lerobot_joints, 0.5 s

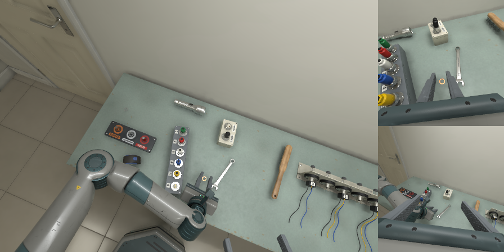R joints 63 39 -34 144 -121 90 51, 549 -101 1169, 68 54 -50, 57 -82 -10, 128. L joints 69 21 -93 110 -153 92 97, 660 52 840, 66 9 -74, 12 -99 -1, 32. Torso joints 697. Base. Camera 537 110 1656, 32 15 -93, 55 -83 5
{"right_j1.pos": 63.4, "right_j2.pos": 39.2, "right_j3.pos": -34.2, "right_j4.pos": 144.1, "right_j5.pos": -121.0, "right_j6.pos": 90.2, "right_j7.pos": 50.9, "right_grip.pos": 100, "left_j1.pos": 69.4, "left_j2.pos": 21.4, "left_j3.pos": -93.1, "left_j4.pos": 110.1, "left_j5.pos": -153.5, "left_j6.pos": 92.5, "left_j7.pos": 96.8, "left_grip.pos": 25, "t1.pos": 696.7, "forward.pos": 0.0, "left.pos": 0.0, "turn_left.pos": 0.0}

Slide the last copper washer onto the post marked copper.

{"right_j1.pos": 63.3, "right_j2.pos": 39.2, "right_j3.pos": -34.2, "right_j4.pos": 144.1, "right_j5.pos": -121.0, "right_j6.pos": 90.1, "right_j7.pos": 50.9, "right_grip.pos": 100, "left_j1.pos": 68.4, "left_j2.pos": 21.5, "left_j3.pos": -93.6, "left_j4.pos": 109.4, "left_j5.pos": -154.7, "left_j6.pos": 91.3, "left_j7.pos": 96.9, "left_grip.pos": 25, "t1.pos": 696.7, "forward.pos": 0.0, "left.pos": 0.0, "turn_left.pos": 0.0}
